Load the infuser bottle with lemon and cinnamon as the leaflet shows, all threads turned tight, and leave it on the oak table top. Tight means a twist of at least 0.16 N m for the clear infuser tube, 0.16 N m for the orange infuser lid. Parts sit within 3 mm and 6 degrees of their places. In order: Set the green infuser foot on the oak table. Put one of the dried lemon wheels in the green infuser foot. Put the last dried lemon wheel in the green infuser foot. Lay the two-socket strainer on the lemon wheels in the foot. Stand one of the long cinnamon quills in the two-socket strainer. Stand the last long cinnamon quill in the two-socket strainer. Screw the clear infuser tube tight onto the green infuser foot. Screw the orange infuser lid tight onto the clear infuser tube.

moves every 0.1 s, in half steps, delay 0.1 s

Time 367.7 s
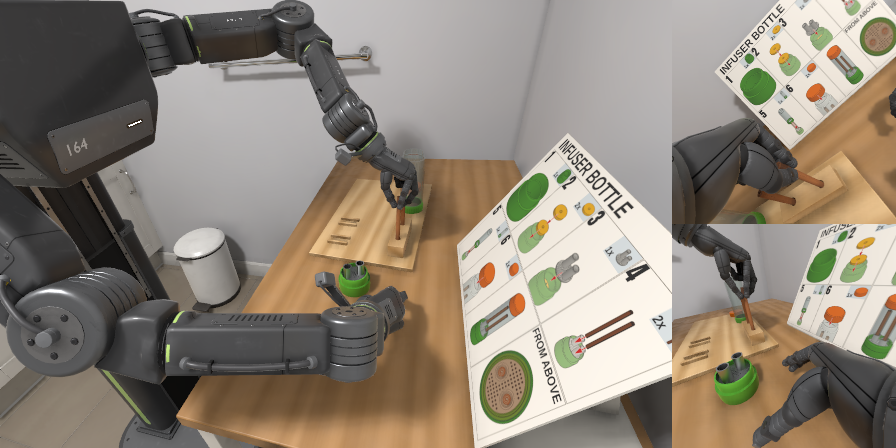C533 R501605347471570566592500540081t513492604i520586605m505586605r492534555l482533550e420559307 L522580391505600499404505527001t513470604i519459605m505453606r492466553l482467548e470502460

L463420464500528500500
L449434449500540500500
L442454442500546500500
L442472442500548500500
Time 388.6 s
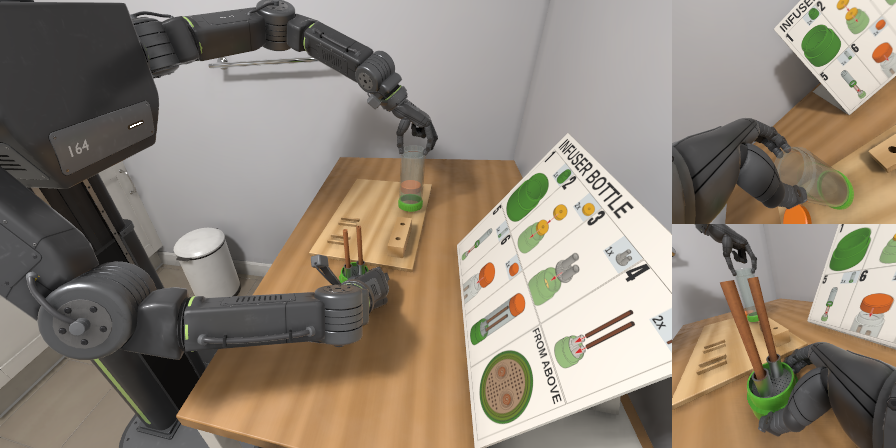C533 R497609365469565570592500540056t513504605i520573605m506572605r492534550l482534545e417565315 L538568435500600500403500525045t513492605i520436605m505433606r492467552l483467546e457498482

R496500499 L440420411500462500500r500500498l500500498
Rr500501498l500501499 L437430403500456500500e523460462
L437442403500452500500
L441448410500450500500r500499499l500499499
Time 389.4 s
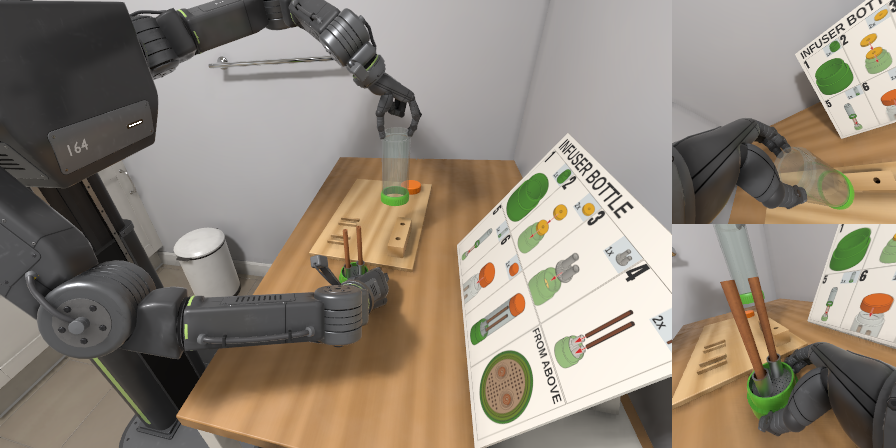C533 R497609365470565570592500540056t513504605i520573605m506572605r492535547l482535543e417564315 L522549410500600499402500481045t512492605i520436605m505434606r492466548l482466543e463487471

L452462428501448501500e517418389
L452460428503448500500e508416381
L452458428501448499500r500499499e496414373
L448456424501448499500e481410365
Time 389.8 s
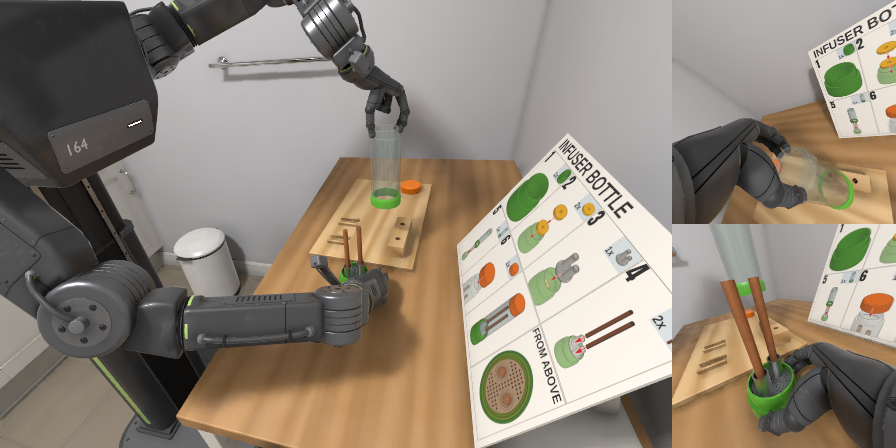C533 R497609365470565570592500540056t513504605i520573605m506572605r491536547l481536542e417564315 L515543399500600499411499455045t512492605i520436605m505434606r491465548l482465543e466475455

L445454418500448500500e467412355
L440450408501450501500e452416347
L434446400501452501500e439426340
L433454397500458500500e432442348
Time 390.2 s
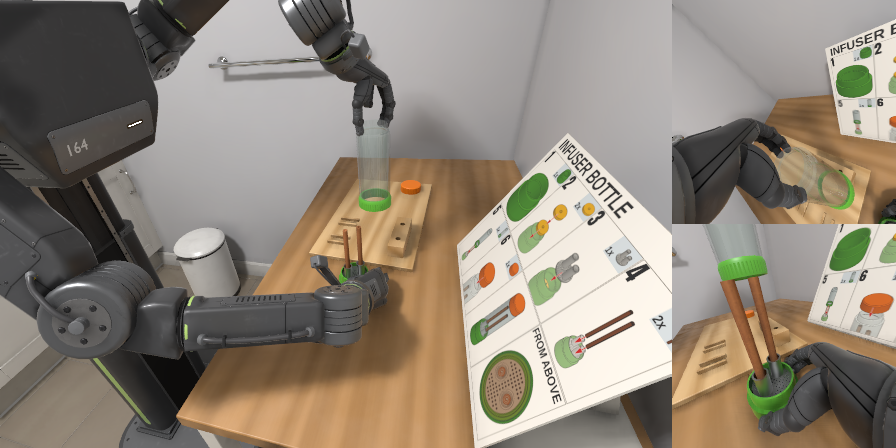C533 R497609365470565570592500540056t513504605i520573605m506572605r491536547l481536542e417564315 L507537386500600500427500432045t512492605i520436605m506434606r491464547l482465543e462461433

L434472403500466500500e437466363
L448498424500476500500e457490395
L466520451500484500500e483512432
L483526477500490500500
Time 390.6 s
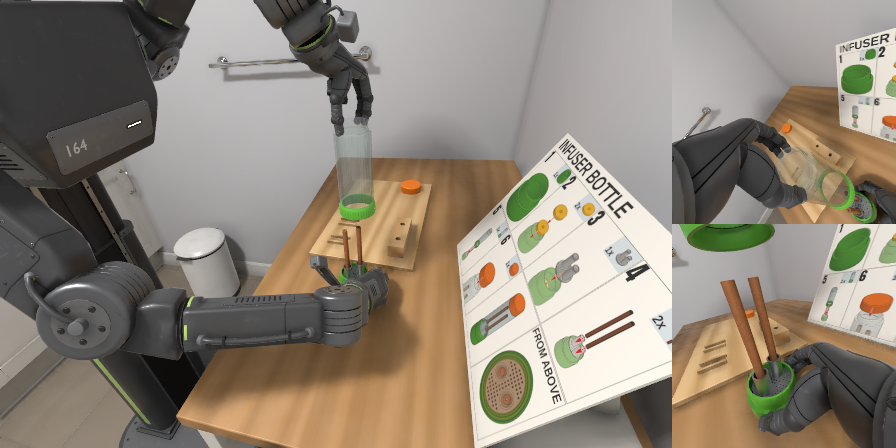C533 R496609365470565570592500540056t513504605i520573605m506572605r491536547l481536542e417564315 L498532371500600500442500418045t512492605i520436605m506434606r491464547l482465542e453453411

L493522493
L496510499
Lt504466492m499519493
hold
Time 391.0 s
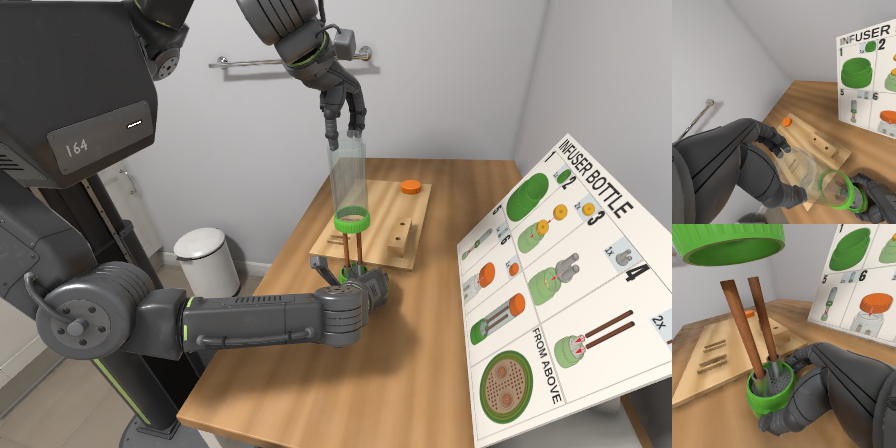C533 R496609365470565570592500540056t513504605i520573605m506572605r491536547l481536542e417564315 L496535368500600500446500416045t512492605i520436605m506434606r491464547l482465542e453455407

hold
hold
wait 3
L499500504
hold
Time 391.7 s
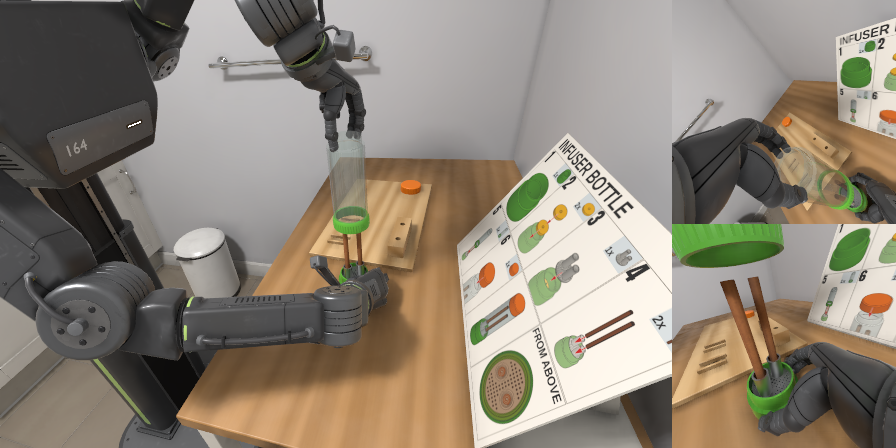C533 R496609365470565570592500540056t513504605i520573605m506572605r491536547l481536542e417564315 L496536367500600500446500416045t513492605i520436605m505434605r491464547l482465542e453455407

hold
hold
hold
L499516501501500501500
L499534501506500503500
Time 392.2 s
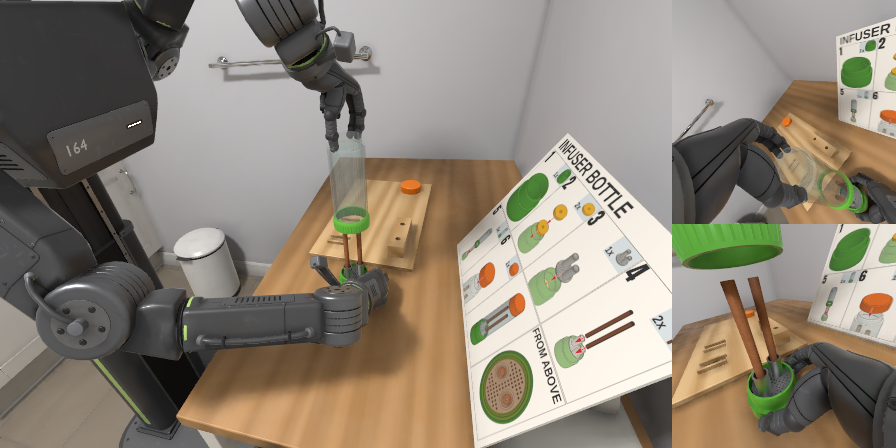C533 R496609365470565570592500540056t513504605i520573605m506572605r491536547l481536542e417564315 L496536368500600500446500416045t513492605i520436605m505434605r491464547l482465542e453455407

L499556501e526542483
L499570501e535552488
L499578501e541560494
L499582501e541564496
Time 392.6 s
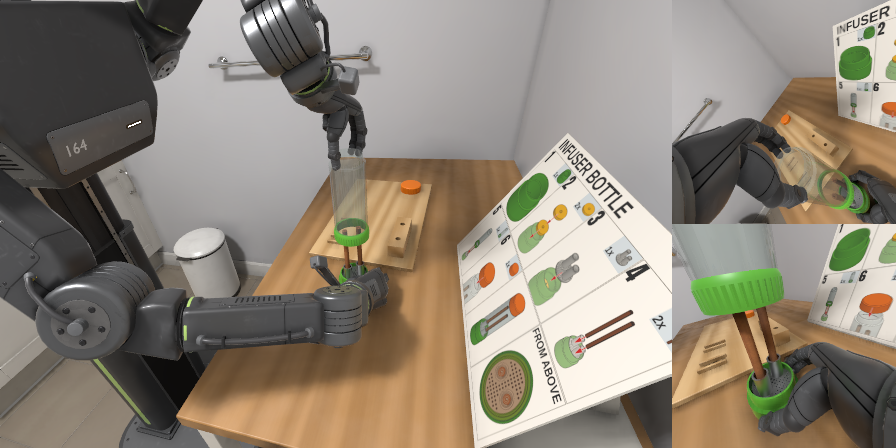C533 R496609365470565570592500540056t513504605i520573605m506572605r491536547l481536542e417564315 L496545368499600503446502416045t513492605i520436605m505434605r491464547l482465542e456460405

Rt500533494m499484497r500501500 L496580502e538564496
L496576502e534564495
L496566502e527556497
L499552501e521546497
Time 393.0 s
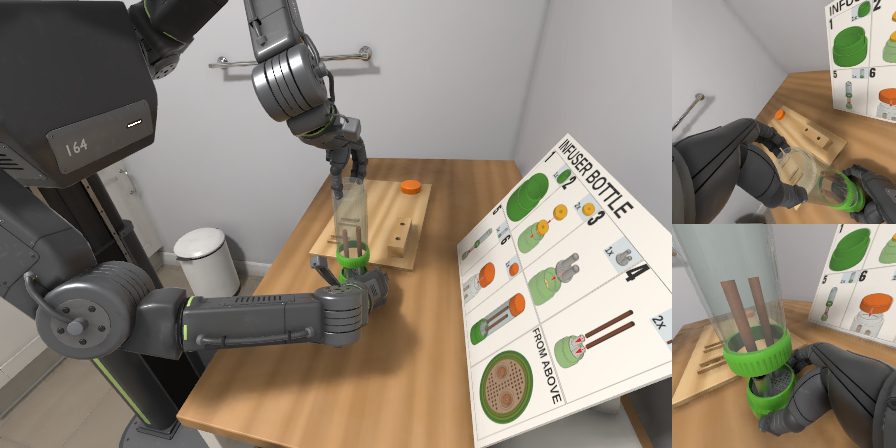C533 R496609365470565570592500540056t513504605i520573605m505572605r491536547l481536542e417564315 L496557368499600503446502416045t513492605i520436605m505434605r491464547l482465542e462469405

L499532501
hold
hold
hold
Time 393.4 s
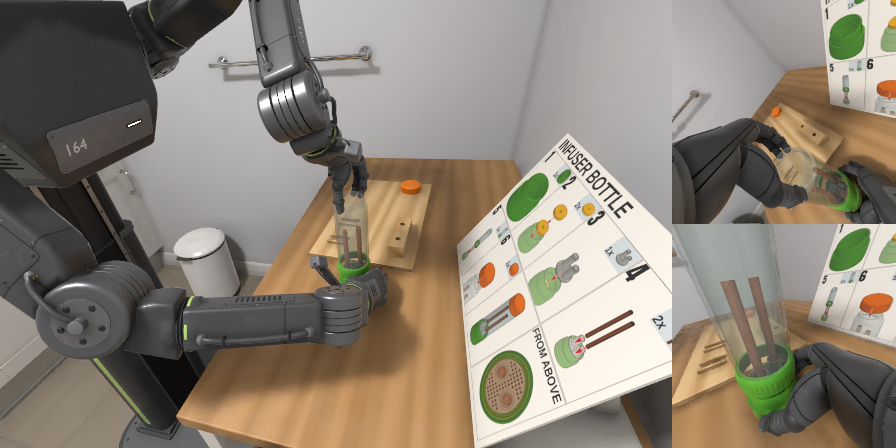C533 R496609365470565570592500540056t513504605i520573605m505572605r491536547l481536542e417564315 L496563368499600503446502416045t513492605i520436605m505434605r491464547l482465542e464475404

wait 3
L497500500
L497504500t502466492
L497508500
L499510501
L499510501
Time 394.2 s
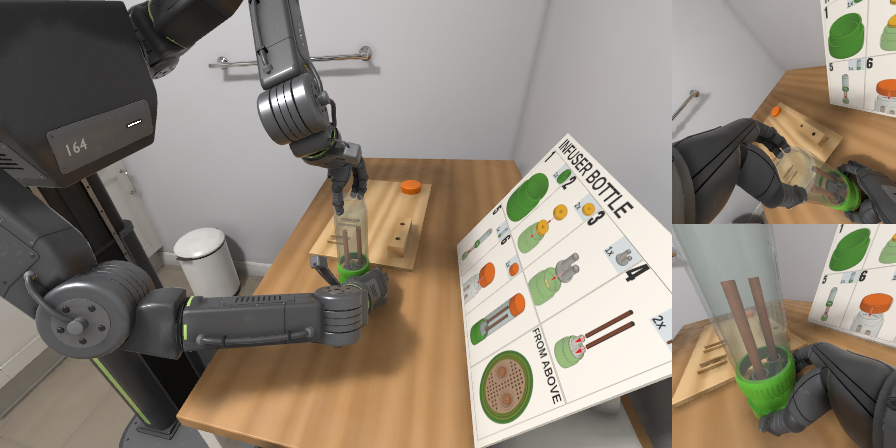C533 R496609365470565570592500540056t513504605i520573605m505572605r491536547l481536542e417564315 L496564368499600503446502416045t512492605i520436605m505434605r491464547l482465542e464475404

L499510501
L499512501
L499512501
L499512501e507520501
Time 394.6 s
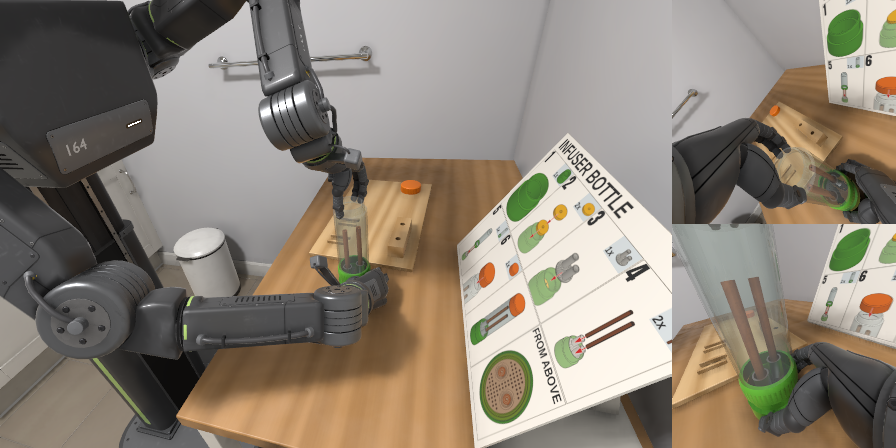C533 R496609365470565570592500540056t513504605i520573605m505572605r491536547l481536542e417564315 L496566368499600503446502416045t512492605i520436605m505434605r491464547l482465542e465477404

L499512501
L499508501
R499498501 L499498501
hold
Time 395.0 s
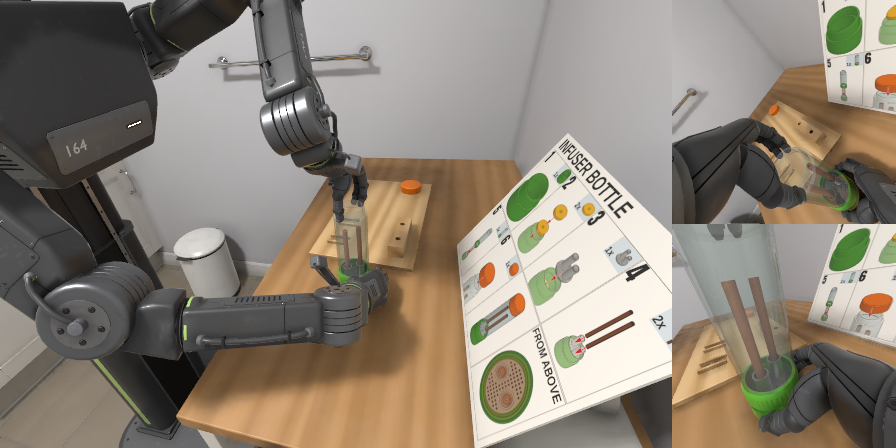C533 R496609365470565570592500540056t513504605i520573605m505572605r491536547l481536542e417564315 L496567368499600503446502416045t512492605i520436605m505434605r491464547l482465542e465478404

hold
hold
hold
hold
L499498501497514497500
